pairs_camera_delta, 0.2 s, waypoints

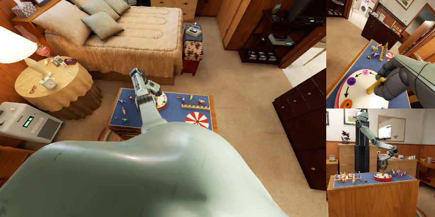R -63 -134 988, 6 48 87, 97 19 -17, 18, tips 20 35 149, 31 72 150, 8 73 150, -14 52 68. Base. Head 21 62. Camera 1696, 1 -48 -88

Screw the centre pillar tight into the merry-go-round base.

position x=+1 y=+0 z=+0 rotation rx=-0.4 ry=+0.5 rz=+2.0 grip=-13 thumb thumb_x=+1 thumb_y=+0 thumb_z=+0 index index_x=+0 index_y=+1 index_z=+0 middle middle_x=+1 middle_y=+0 middle_z=+0 ring ring_x=+0 ring_y=+0 ring_z=+0 | base forward=+0 left=+0 turn_left=+0.0 | head pan=-0.1 tilt=+0.0
